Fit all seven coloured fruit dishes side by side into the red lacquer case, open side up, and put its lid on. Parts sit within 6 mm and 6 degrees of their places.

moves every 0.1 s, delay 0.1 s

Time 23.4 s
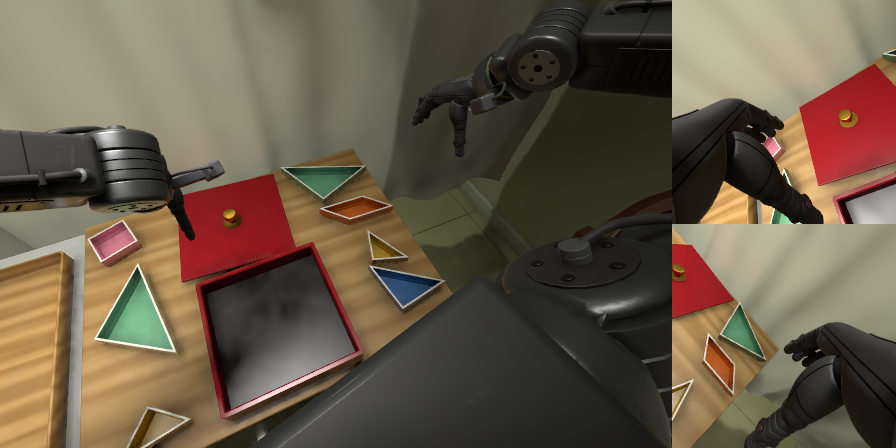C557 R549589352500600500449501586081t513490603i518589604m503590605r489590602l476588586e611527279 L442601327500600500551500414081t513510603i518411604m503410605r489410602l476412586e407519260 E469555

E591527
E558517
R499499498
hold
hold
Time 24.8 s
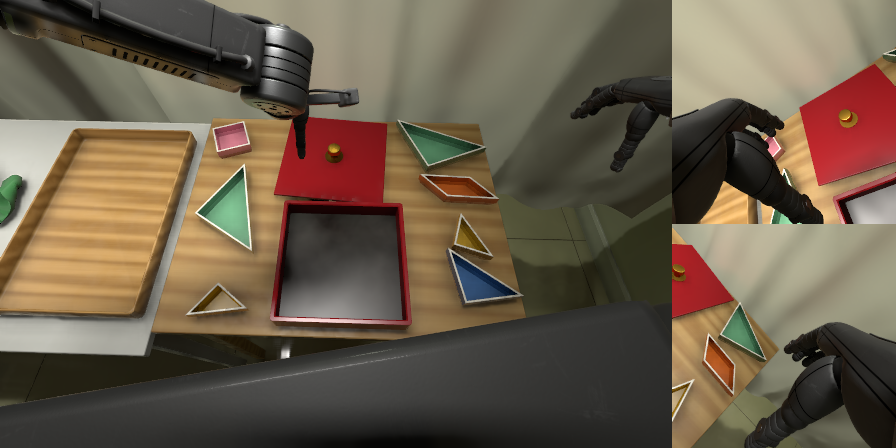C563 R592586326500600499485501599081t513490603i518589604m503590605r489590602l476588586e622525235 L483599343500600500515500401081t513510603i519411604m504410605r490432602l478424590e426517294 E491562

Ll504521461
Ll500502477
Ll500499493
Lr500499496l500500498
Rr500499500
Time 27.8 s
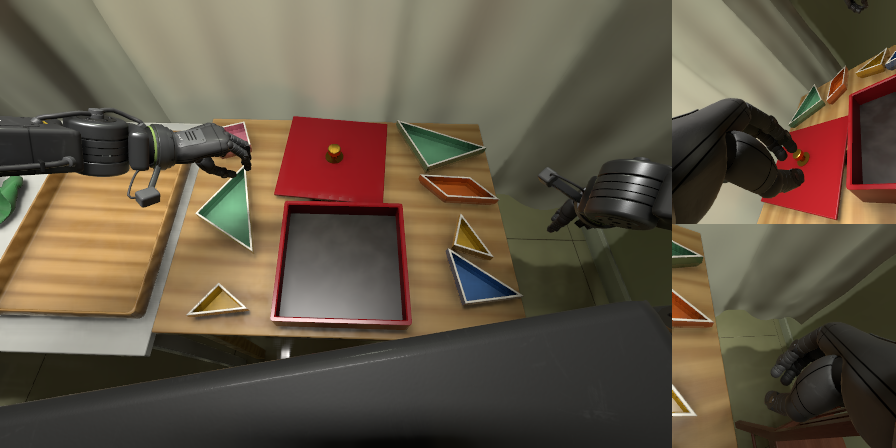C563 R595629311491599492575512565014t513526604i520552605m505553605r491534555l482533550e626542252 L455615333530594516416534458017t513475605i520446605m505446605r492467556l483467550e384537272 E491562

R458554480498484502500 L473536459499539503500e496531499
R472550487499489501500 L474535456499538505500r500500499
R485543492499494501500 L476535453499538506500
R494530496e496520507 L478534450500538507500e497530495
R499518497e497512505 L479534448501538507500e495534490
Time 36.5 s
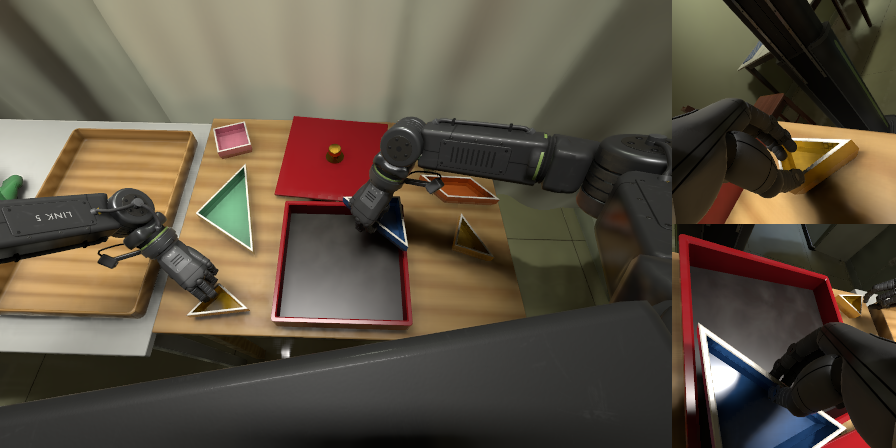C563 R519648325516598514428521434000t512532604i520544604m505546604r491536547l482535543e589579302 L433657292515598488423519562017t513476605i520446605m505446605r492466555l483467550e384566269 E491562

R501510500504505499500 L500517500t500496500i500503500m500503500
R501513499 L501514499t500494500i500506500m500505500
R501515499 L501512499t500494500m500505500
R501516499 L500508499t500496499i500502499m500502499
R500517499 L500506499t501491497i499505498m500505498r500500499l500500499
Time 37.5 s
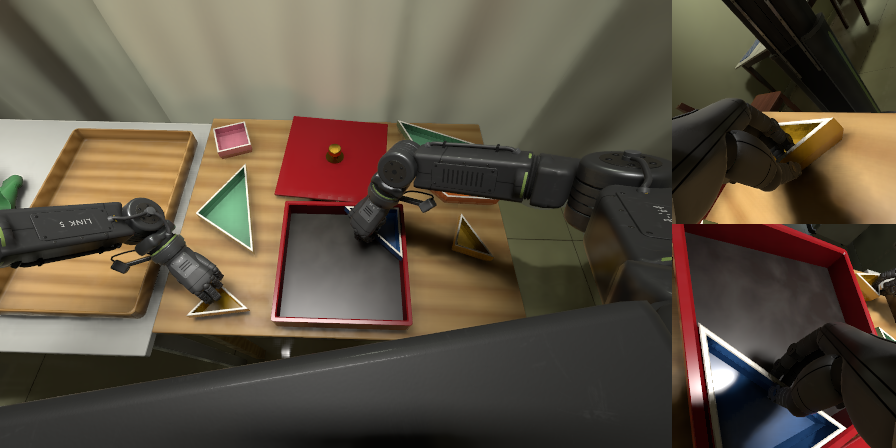C563 R519661325518597517425524439000t512533603i520544604m506546604r491536547l482535543e587584300 L433665292515598488424519562003t513467604i519453605m506452605r491467555l482467550e387571271 E491562

R500506499 Lr501500497
Ll501500498
Lt501486494r500500498
Lr500500498l501500498
Li498508497r500500498l500500498
hold
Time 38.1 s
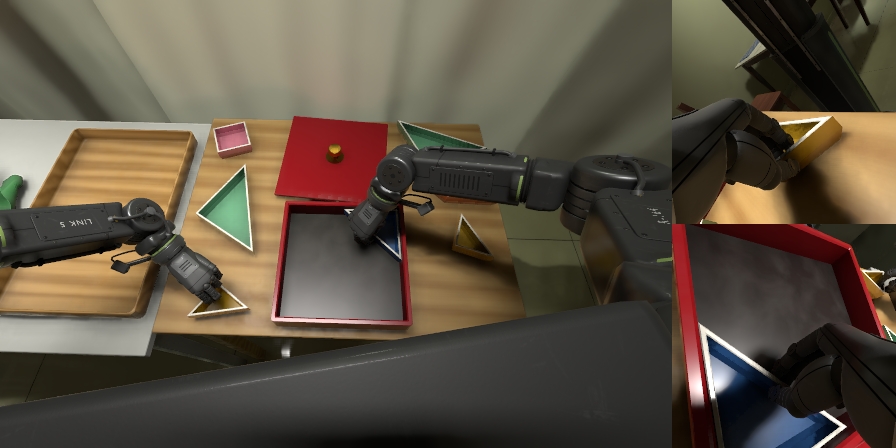C563 R519663325517597517425524439000t513533603i520545604m506546605r491536547l482535543e586586300 L433665292515598488424519562000t513465603i520453605m505453605r492467551l483467546e387571271 E491562

Lr500500498l500500498
Rt503515494m499494498 L501499499
hold
R501499498 L502499499
Lr500499499l500499499
hold
R501499499
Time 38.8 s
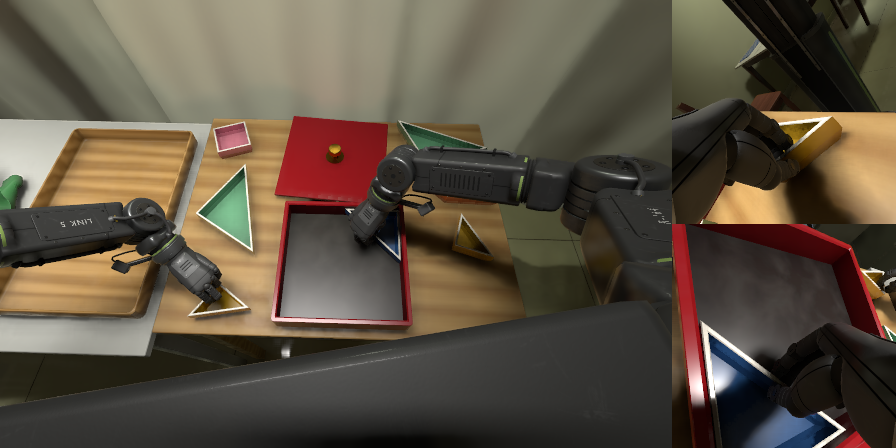C563 R519663325517597517425524439000t513532603i520545604m506546605r491536547l482535543e586586300 L433665292515598488424519562000t513465603i519453605m505454605r492467549l482467544e387571271 E491562

hold
Lr499499499l500499500
hold
Rt501508498i499496499m500497499 L500498499
Rt500501500i500499500m500499500 L500496499
Rt500499500i500501500m500501500 L501489499
Rt500499500i500502500m500502500 L501479499r500499500
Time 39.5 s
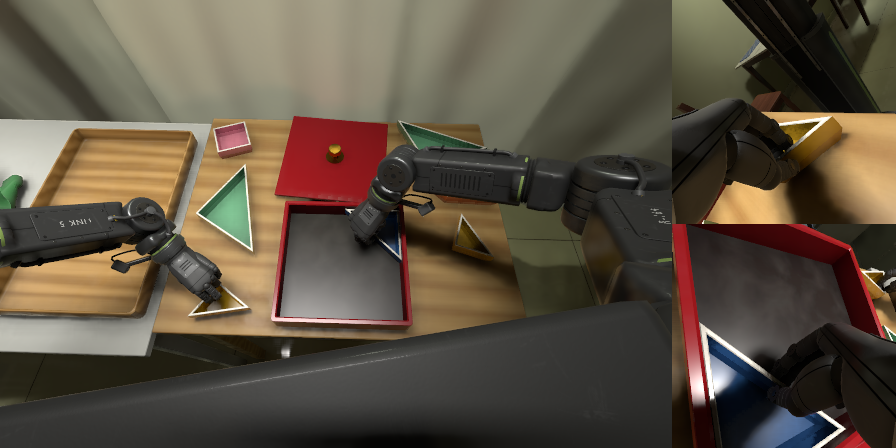C563 R520663325517597517425524439002t513531604i520545605m506546605r491536547l482535543e586586300 L433664292515598488424519562000t513465603i519453605m505454605r491465547l482465543e387571271 E491562

R501498499t500499500i500503500m500503500 L504469499500499499500
R501495499t500498500i500503500m500503500 L510461498500496499500
R500487499t500495500i500505500m500506500r500500502l500499503 L523459497499490499500
R501475499500501500500i500505500r500499503 L538463497499483499500
R503466501500504500500r501498504l501498505e510483503 L551473496499477498500
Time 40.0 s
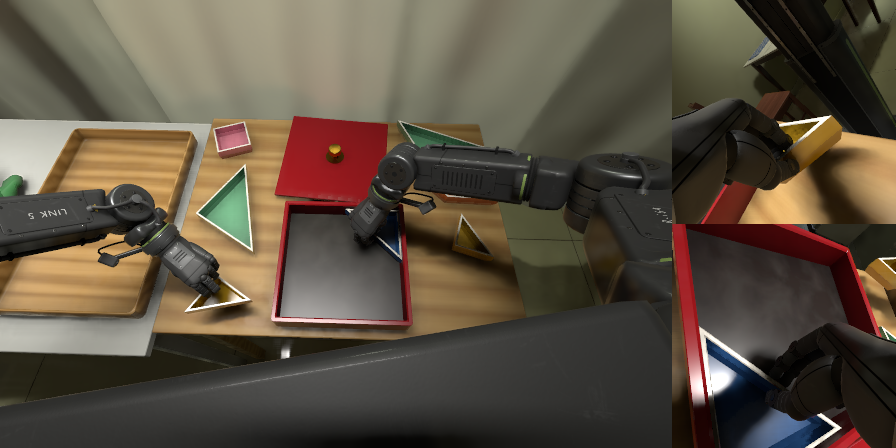C563 R520661325518597517425525439011t513527604i520550605m506552605r491535548l482534544e587585300 L438651292516598489420519557000t513465603i519453605m505454605r491464547l482465543e383564268 E491562

R508463505500509500500i500503500r500499505e514480501 L560483496499472498500
R515469510499517500500i500502501r500500503l500500502 L565491496499470497500
R523479516499526501500r500500503l500500502 L567496496499469497500
R528488520499533501500 L568499496500469497500
R531495522499537501500 L568499496500469497500
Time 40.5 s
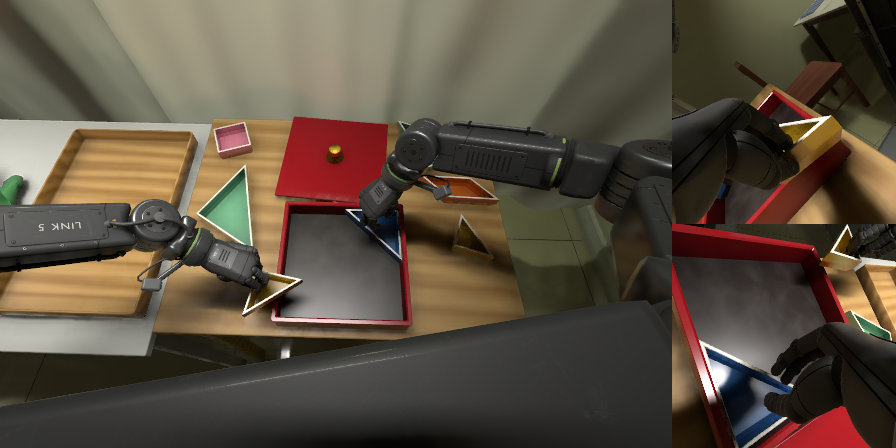C563 R526648330521597511411524461017t513525604i520554606m506554605r492534554l482533549e596578298 L466646291521598496404522516000t513465603i519453605m505454605r491464547l482465543e384562271 E491562

R532498523499538501500r500500501 L569498495500469497500t501487495
R533500524500539501500 L568498495500469497500e561485561
R533500524500538502500 L567499495501469497500e566497554
R534499524500539502500 L565501496501468498500e560521537
R533499523500539501500 L564501495502468499500e552543521
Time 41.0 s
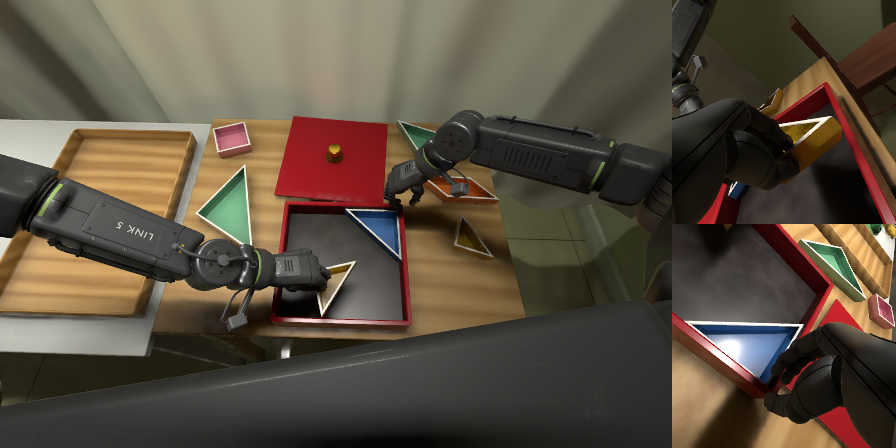C563 R539648339522598498403522514017t513525604i520554606m506554605r492534555l482533550e603575291 L495645290525597506407526473000t513466604i519453605m505454605r491464547l482465543e406559292 E491562

R532499522501539501500 L564502494502469499500e548560508
R531499522501538501500 L561502493501471500500e547566499
R532498523501538501500 L556503494501474499500e544568489
R533499523501539501500 L544505495501479499500e536560483
R533499523501539501500 L529509496501486499500e524546482
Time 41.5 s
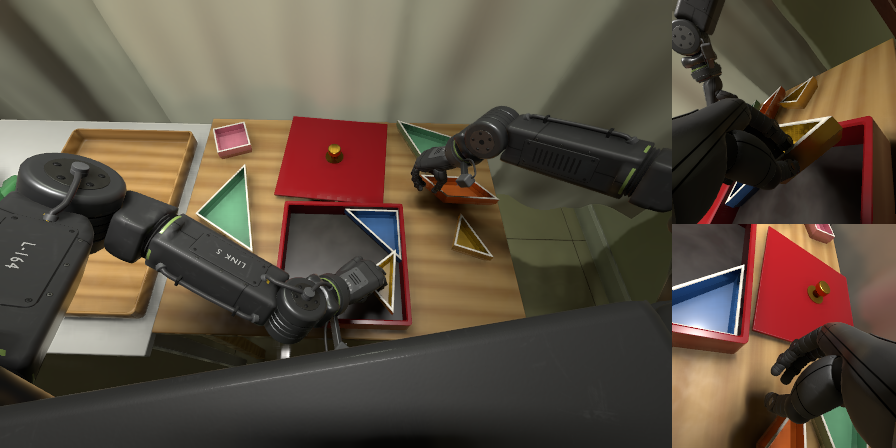C563 R552648348517598488423521560017t513525604i520554606m506554605r492534555l482533550e607573287 L517645289522596516424527442000t513466604i519453605m505454605r491464547l482465543e422579294 E491562

R532499523501539501500 L515509497501492500500e513530486
R532499523502539501500
R532499522502539501500
R532499522502538500500 L500501499
R531505521501536500500
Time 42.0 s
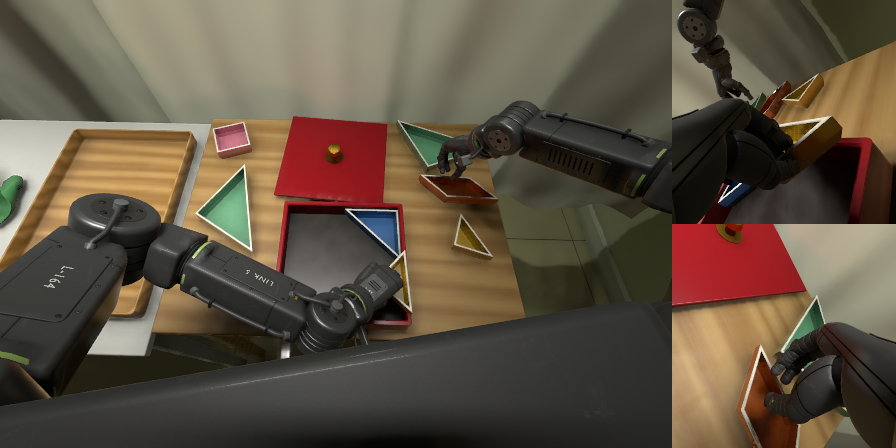C563 R566648358506598483467518593017t513525604i520554606m506554605r492534555l482533550e609573285 L523648288520596519430528435000t513466604i519453605m505454605r491464547l482465543e428592289 E491562

R527514518501533500500e491507508
R521520514501526500500
R513519509501517500500
R506515503501509499500
R502508500
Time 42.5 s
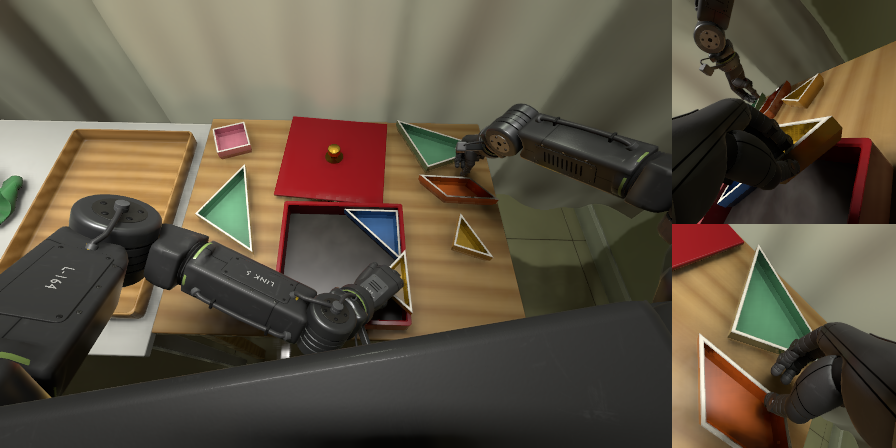C563 R575654365499598482505518598017t513525604i520554606m506554605r492534555l482533550e606576287 L523648288520596519430528435000t513466604i519453605m505454605r491464547l482465543e428592288 E491562

hold
hold
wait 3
R498498499 L498499499
L497500499t500487495
R498498499
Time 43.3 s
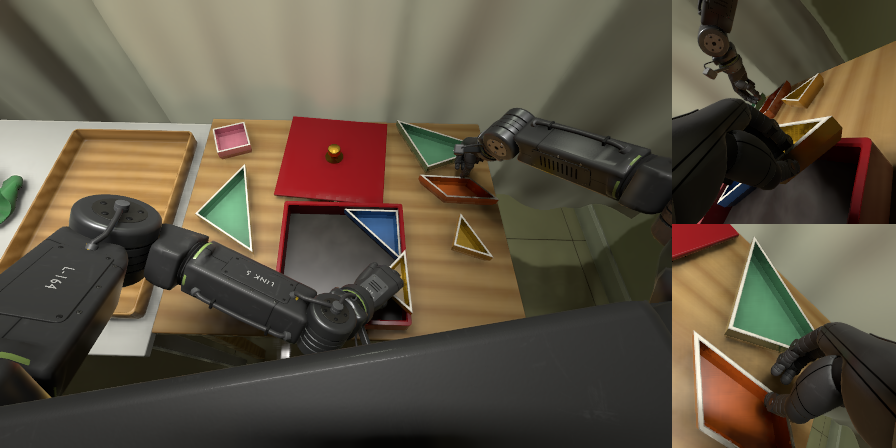C563 R576656365499599483507517598017t513525604i520554606m506554605r492534555l482533550e605577288 L523648288520596519430528435000t513466604i519453605m505454605r491464547l482465543e428592288 E491562

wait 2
R499499499
hold
R499500499 L499500499
R499506499 L499503500498501500500
R500512500500500501500 L499508500496502500500e496503497
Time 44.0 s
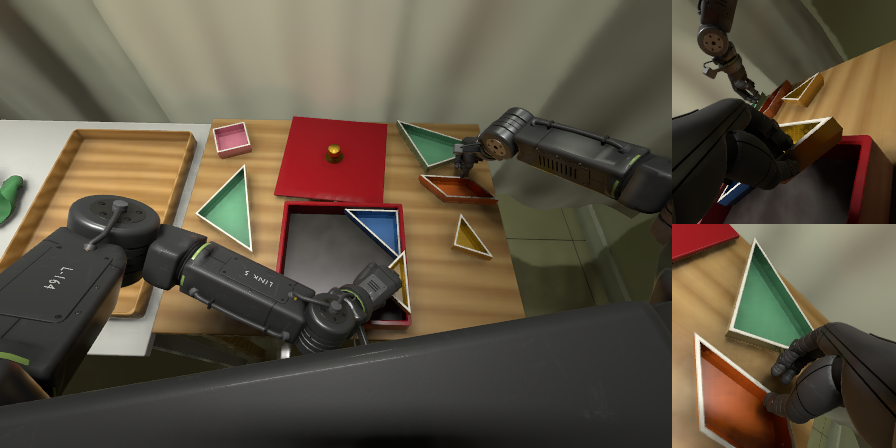C563 R575656365499599483507517598017t513525604i520554606m506554605r492534555l482533550e605577288 L523649288520596519430528435000t512466604i519454605m505454605r491464547l482465543e428592288 E491562

R500517500 L499511500e495507493
R500518500t500501501i500496500m500497500 L499513499498502500500e495511490
R499516499t500503501i500494500m500495500 L499514499
R499513498t500504500i500494500m500495500 L499514499
R499510498t500504500i500498500m500498500 L499514498
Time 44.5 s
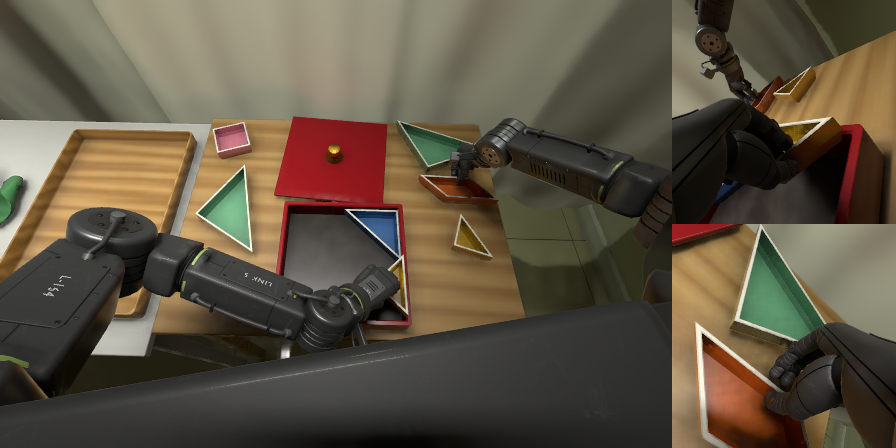C563 R576663366498598483507517598011t513526605i520550606m506550605r492534555l482533550e603580289 L523654288520597515428525435000t512466604i519454605m505454605r491464547l482465543e426595286 E491562

R499507499t500506498i499496499m499497499 L500513498e499511491
R499504499t500502500i500499500m500499500 L499513499e498513488
Rt500503499i500497499m500498499 L499513499e498513488
Rt501508497i499496498m500497498r500500498l500500499 L499512499e499510490
Rt501514495i498493497m499494497l501500498 L499510499
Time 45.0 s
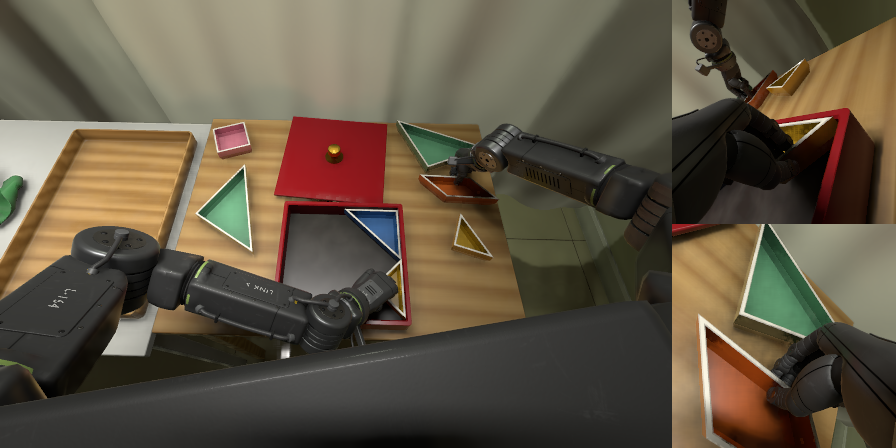C563 R575666366498599483507517598003t513531604i520546605m506547605r492534555l482533550e601582289 L523660289520597515428525435000t512466604i519454605m505454605r491464547l482465543e426599282 E491562

Rt502515494i498492497m499493497r500500497 L500507499
Rl501500498 L499505499
Rr500500498l500500498
Rr500500498l500500498
Rr500500498l500500498
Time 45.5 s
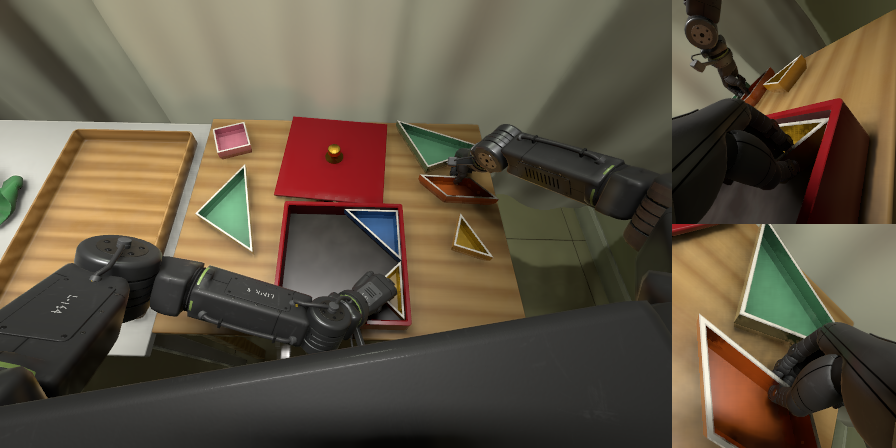C563 R575666366498599483507517598000t513533603i519545605m505545604r492534552l482533547e601582289 L523663289521597515428525436000t512466604i519454605m505454605r491464547l482465543e426602280 E491562

hold
Rt501514494r500500498l500501498
hold
R499498499 Lt500493497i499504498m500504498
R499495499r500501499l500501499 Lt500501500i500501500m500501500
R499487499 L499499499i500499500m500499500
R499476498500499500500 Lt500501500i500498500m500498500
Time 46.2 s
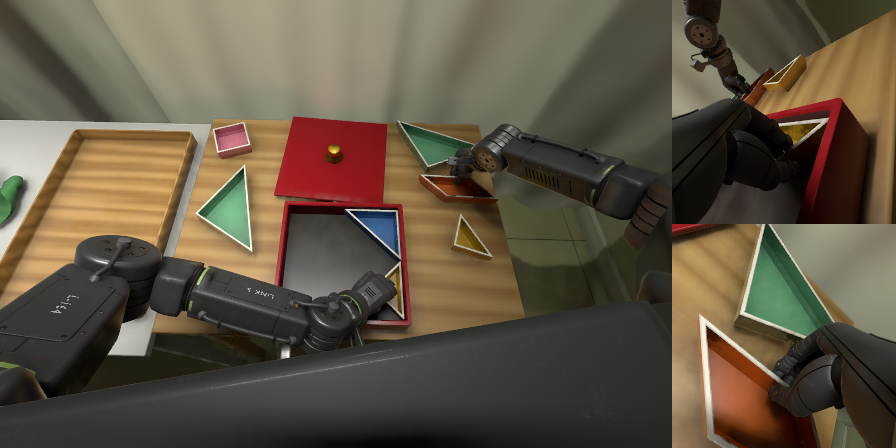C563 R575666366498599483507517598000t512533603i519545605m505545604r492534549l482534544e601582289 L523663289521597515428525436001t512467604i519453605m505453605r491464547l482465543e426602280 E491562

R495465496500495500500 L499497499t500502500i500498500m500498500
R488457493500488500500r499501499 L499494498t500503500i500497500m500497500
R481456490500480499500 L499485499t500506500i500495500m500495500r500500501l500500501
R474461486499472499500 L498472501500499500500r500501505l500501504
R469472484499467500500 L492464508500496501500t500504500i501497500e492482514
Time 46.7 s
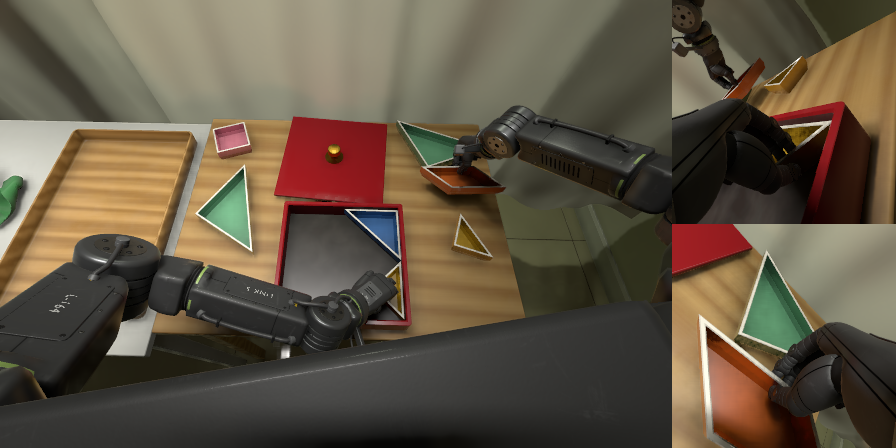C563 R573652364500599483496517599000t512533603i519545605m505545604r491535547l482535543e606576287 L523661288521597515428525436009t512471604i519449605m505449605r491464548l482465543e425601280 E491562

R466483482499464500500 L483465517499492502500r500501502l500501502e488479514
R465492482499462500500 L473474528497487503500r500500502l500500501e483479511
R465497482499462500500 L464484538496482503500l500500501e478481505
R464499482499462500500 L457492545496479504500e476483502
R465499482499462500500 L453497548495477504500r500500502l501500501e477484500
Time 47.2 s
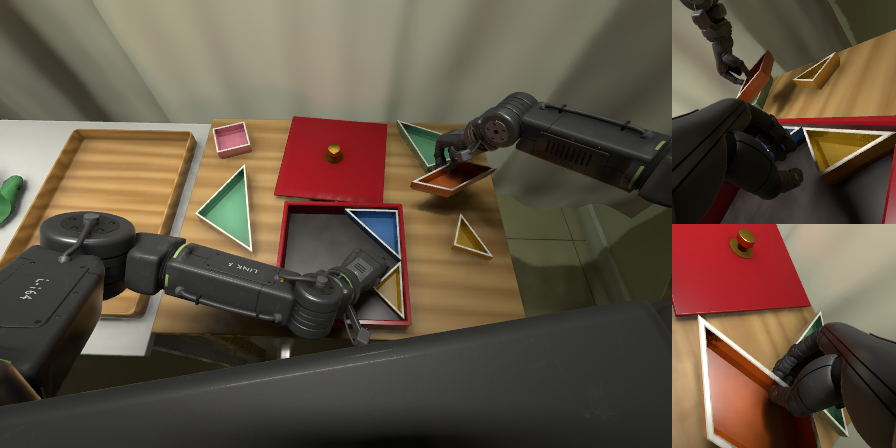C563 R559645358510598485449518584000t512533603i519545605m505545604r491535547l482535543e607572287 L515649297516598515436521426016t512474604i520446605m505447605r492466553l481466547e420593284 E491562

R465499481499462499500 L451499549495476504500l501500501e478485499
R465498481499462499500 L450499548494476503500l500500501e480485499
R466499481500463499500 L449499548494475503500l500500501e482485499
R466499481500463500500 L448499547494474503500r500501501e485486499
R466499482500463500500 L447499546493473503500e487487499
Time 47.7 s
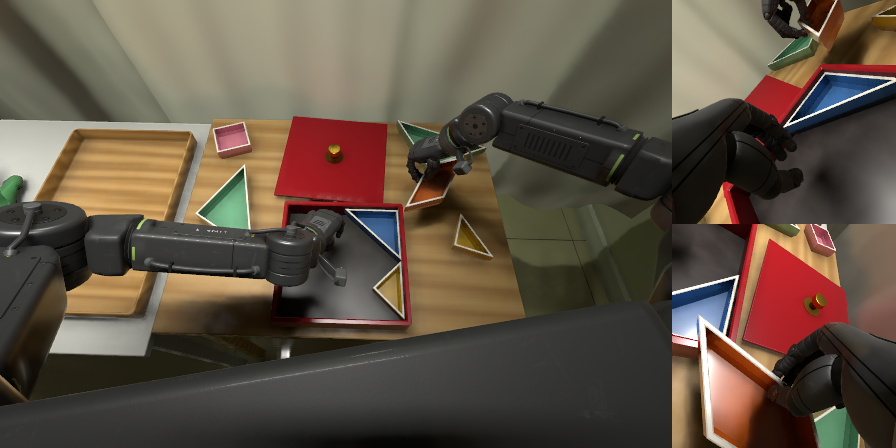C563 R546645351518598491413520544000t512533603i519545605m505545604r491535547l482535543e604574291 L495648318507599510464512407016t512475604i520446605m505447605r492466555l482467549e410587284 E491562

R466498482500462500500 L445499544493472502500e489489499
R466499481500462499500 L443499541492471502500l500500501e489490499
R466499481500462499500 L441499539492469501500e491490500
R466499481500463499500 L440498536492468500500
R466498482500463499500 L438499532491467499500l501501500
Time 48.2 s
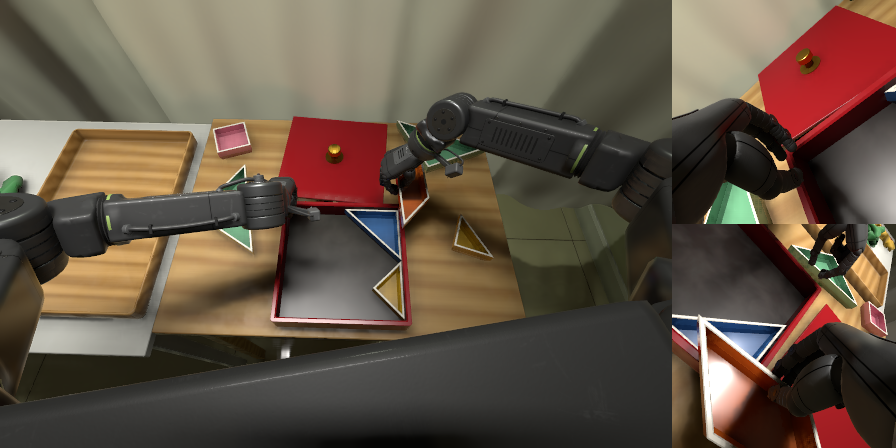C563 R532645344520598502402520492000t512533603i519545605m505545604r491535547l482535543e596577297 L472648336502600500505500400016t512475604i520446605m505446605r492467556l482467550e405582283 E491562

R467499481500463499500t500513495r500501499 L436499527491466498500
R467499481500463499500 L435499522491465497500
R467499481500463499500e467497520 L435499518491464496500e492492498
R467498481500463499500e465487524 L436500513492464495500e492486501
R467498481501462499500e462479526 L440505510493466495500e494489501
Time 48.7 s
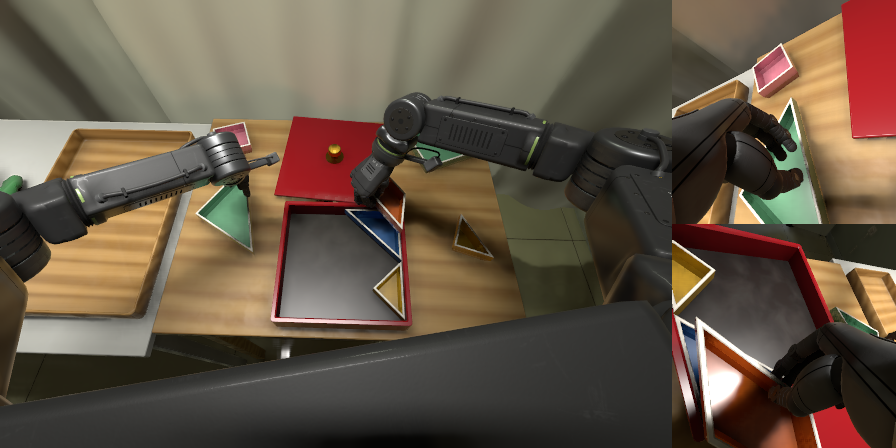C563 R518645337517598512421521443000t512532604i519545605m505545604r491536547l482535543e585579304 L446648348508599488551486415016t512475604i520446605m505446605r492467556l482467550e401579281 E491562

R468499482501463500500t501515494m500493497e460479523 L446514506494470495500e498498500
R468499482501463500500e458479521 L459520503496477496500
R469499482500463500500e454478519 L474520501497485497500
R471499482501464500500e453477517 L487514500499492499500
R473501484501468500500e454482513 L495507499
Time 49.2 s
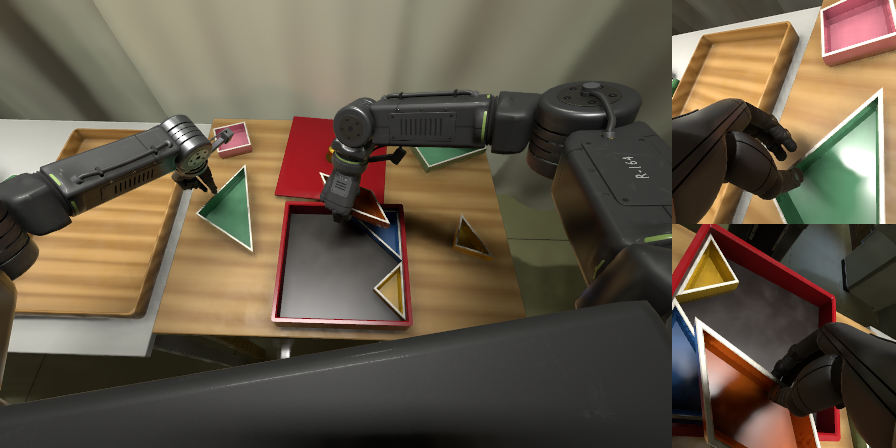C563 R504645330508597521462522410000t512532604i519545605m505545604r491536547l482535543e569570314 L426654351521597485579474444016t512475604i520446605m505446605r492467556l482467550e400578281 E491562

R479504487501474500500e462488508
R486507491500483500500e472495504
R493508495500490500500e483500501
R498505497e489501501
Re496501500
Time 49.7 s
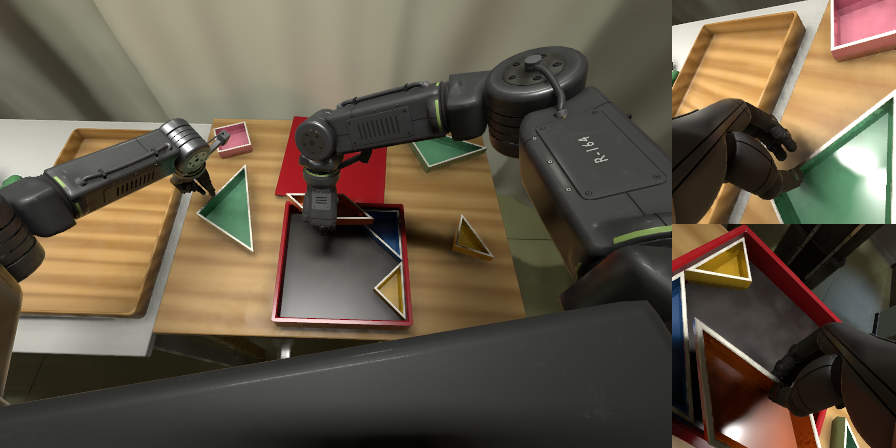C563 R495647325501597523496523403000t512532604i519545605m505545604r491536547l482535543e555565317 L425656351522597486580474446016t512475604i520446605m505446605r492467556l482467550e401579281 E491562

hold
hold
hold
hold
R502499499 L501499499
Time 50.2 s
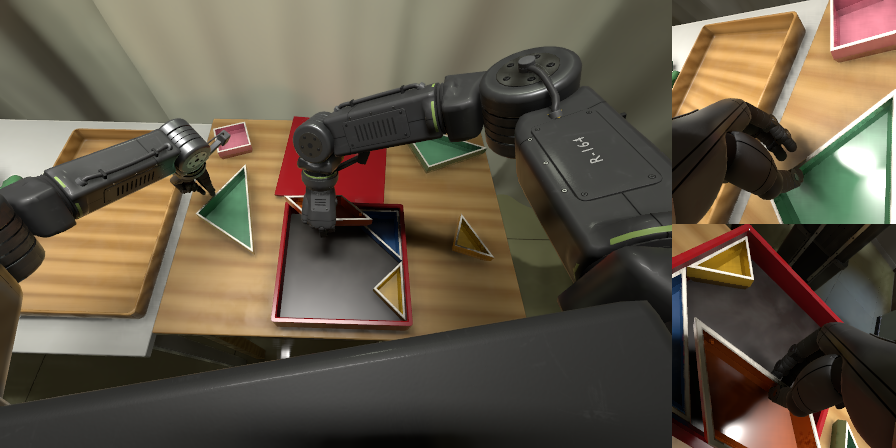C563 R495648325501597523497523403000t512532604i519545605m505545604r491536547l482535543e554565317 L425656351521597486580474446016t512475604i520446605m505446605r492467556l482467550e401579281 E491562

L502499499
hold
R502500499
hold
hold
R501499499t502515494m499493496
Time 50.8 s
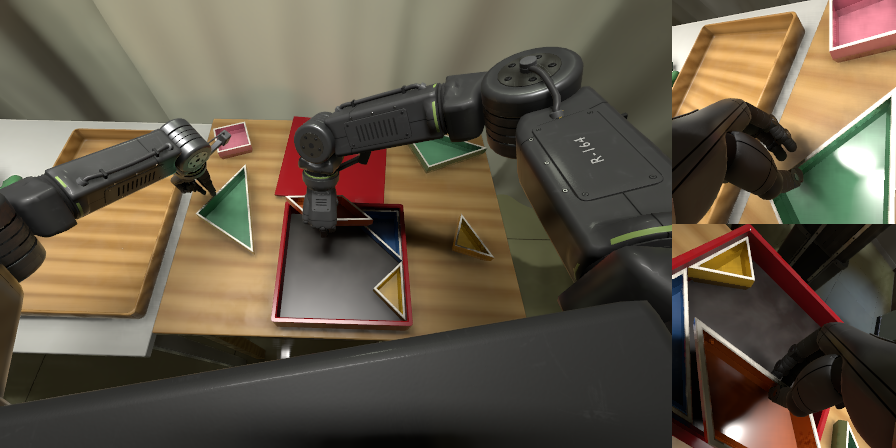C563 R496648325501597523497523403000t512532604i519545605m505545604r491536547l482535543e554565317 L425656351521597486580474446016t512475604i520446605m505446605r492467556l482467550e401579281 E491562

L501500499
R502503500500503500500 L502505499
R502508501499504501500 L503512500
R502512501499504501500 L503517500
R502514500 L502518500t500499500i500501500m500502500
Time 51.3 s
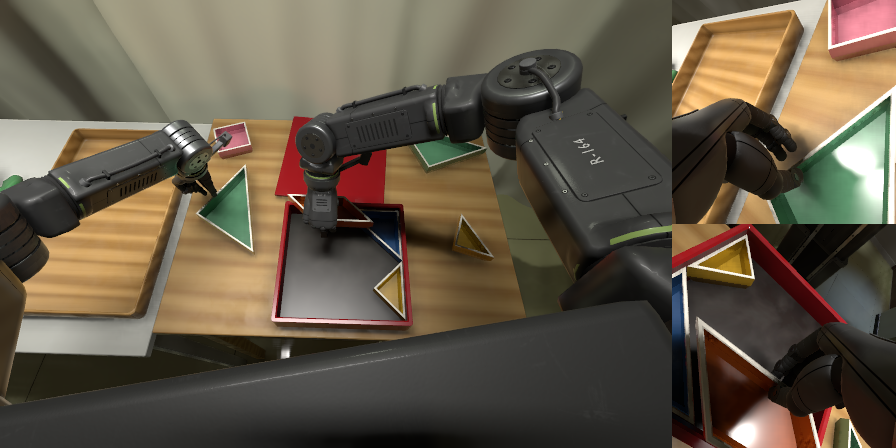C563 R496649326501597522495522403000t512532604i519545605m505545604r491536547l482535543e555566317 L425658352521597486580474446016t512475604i520446605m505446605r492467556l482467550e402580281 E491562

R501514499 L501515499t500497500i500504500m500504500
R501514498 L501512499m500504500
R500514498 L501509498i500504500m500504500
R500514498 L501507498t500498500i500504500
R501514499 L500504499t500498500
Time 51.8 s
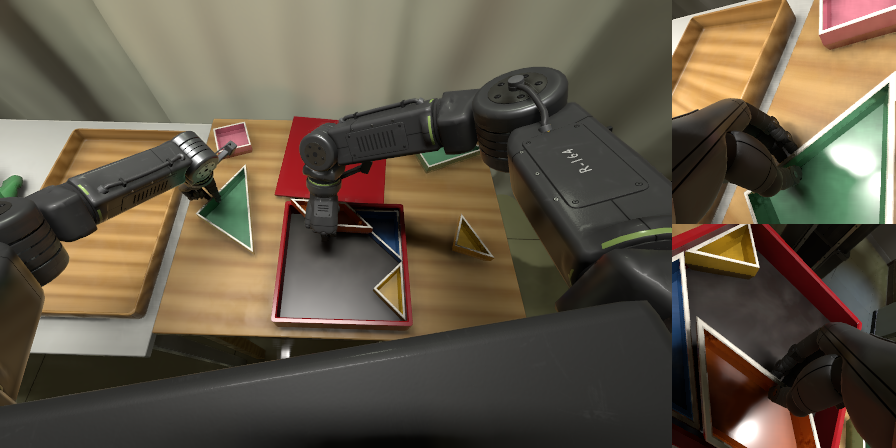C563 R496656326501598522493522403000t512532604i519545605m505545604r491536547l482535543e554570316 L426664352522597486580474446009t512472604i520450605m505451605r492467556l482467550e405583282 E491562

R501514499 Lt500497500i500504500m500499500
R501512499 Li500504500
R501510499 Lt500497500i500504500
R501507499 Lt500498500i499501500m500501500
R501505499 Lt501491497i498503498m500505498r500499498l500499499
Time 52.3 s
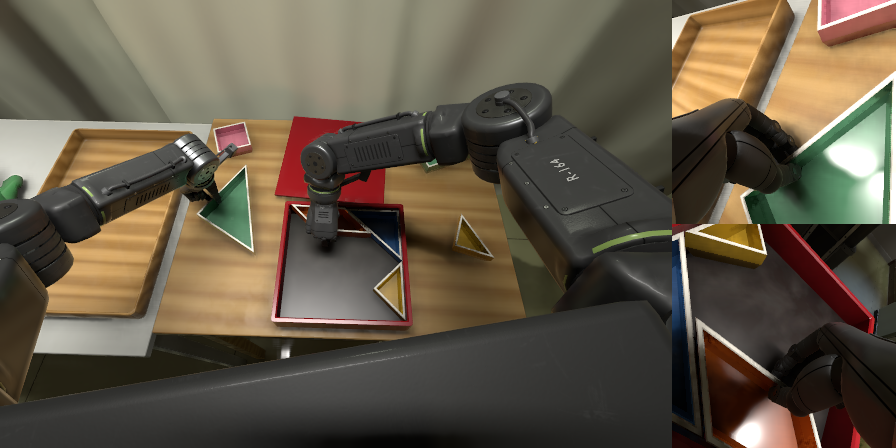C563 R496662326501598521493521403000t512532604i519545605m505545604r491536547l482535543e552574315 L425665352521597486580474446005t513470604i521455606m505451605r492467556l482467550e406584282 E491562

Lt502485494i498506497m500507497r500500497l500500498
Lt502484493i498508496m500507497
Lt502485494i498509497r500500498l501500498
Lr500500498l501500498
Lr500500498
Lr500500498l500500498
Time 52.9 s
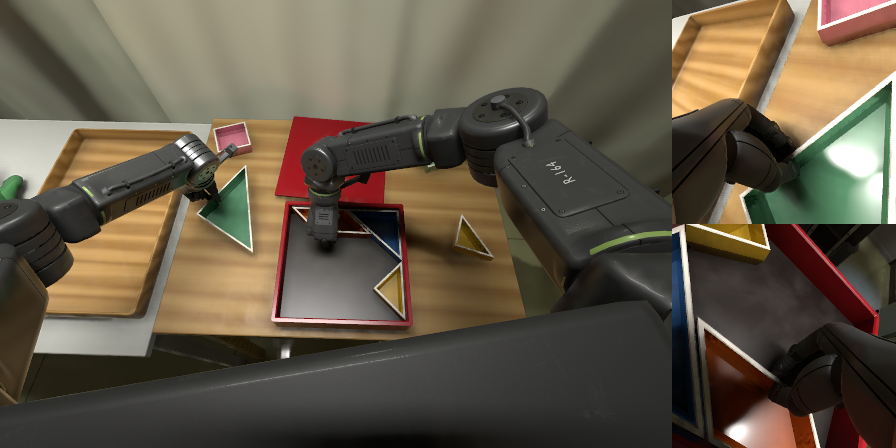C563 R496663326501598522493522403000t512532604i519545605m505545604r491536547l482535543e551575315 L425665352521597486580474446000t513468604i519455605m506455604r492467551l483467547e406584282 E491562

Rt501508498i500497499m500497499 L501498499
Rt499500500i500499500m500499500 L501495499i499508496r500500498l500500498
Rt500499500i500501500m500501500 L501488498
Rt500499500i500502500m500502500 L501477498500501500500
R500498499t500499500i500503500m500502500e497497501 L503466497500504500500
R500496499t500498500i500503500m500503500 L507457495500509499500t501485494r500499499l500499499e482478498
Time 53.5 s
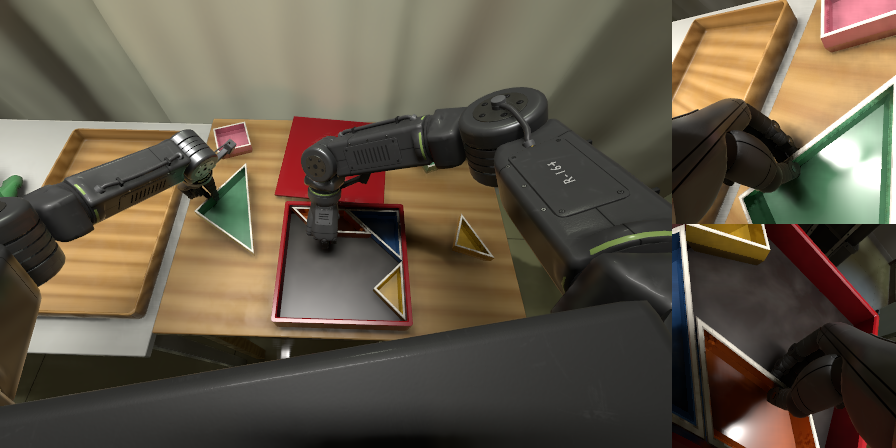C563 R496663326501598522493522403004t512530604i519547605m505547604r491536547l482535543e551575314 L426661352521597486580475446001t513468604i519455605m506455604r492467549l482467544e404583281 E491562

R501488499t500495500i500506500m500505500r500499503l500500501 L511454491499515499500
R501477499m500505500l500498505 L516456487499521499500
R506466499500503500500t501497500i500504500m500504501r500498506l500499503 L519464485498526499500
R514458499499507500500r500500504 L521475484498529499500i499507498r499499499l500499499
R528458500498514500500r500500503l501500501e540472502 L522486484498530499500
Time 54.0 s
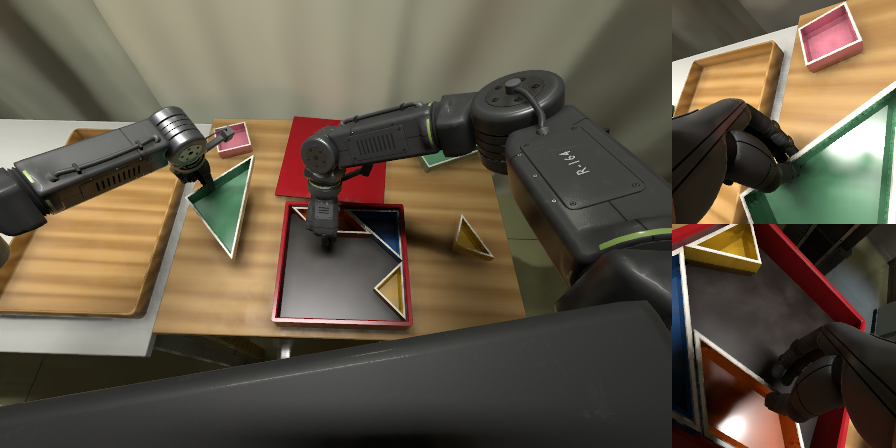C563 R497655326501598522491522403015t512525604i519553605m505553605r491534552l481533546e554571316 L431644348517596480563474427001t512468604i519455605m506455604r492466548l482466543e396574279 E491562

R543465501497522501500r500500502e553474497 L523493484498530499500
R556476501497528501500l500500501 L523497484498530499500
R564487501496532501500r500500501l500500501 L523499484498530499500r500499499
R568494501496534501500r500500501l500500501 L522499483498529499500e498496500
R569498501496535502500l500500501 L522499483498529499500
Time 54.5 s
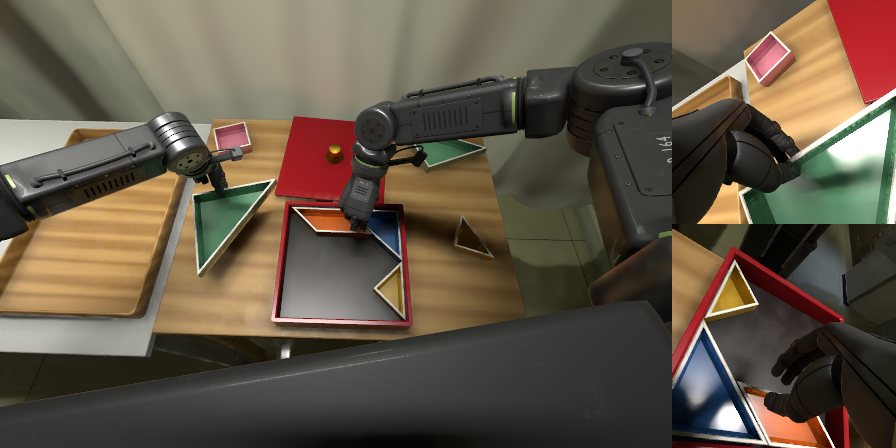C563 R517644326506598517458518411016t513525604i519554605m505553605r491534554l482533548e576561314 L439642341507596472526471408001t512468604i520456605m506454604r491465547l482465543e393572277 E491562

R569499501497535502500l500500501e561494464 L522499483498529499500
R569499501497535502500r500499501l500500501e555495461 L522499484498530499500
R564499501497533502500e548493461 L522499483498530500500
R558500500498529502500l501500501 L521499483498530500500
R545500500499523501500 L521499483498529500500t503484494r500499500
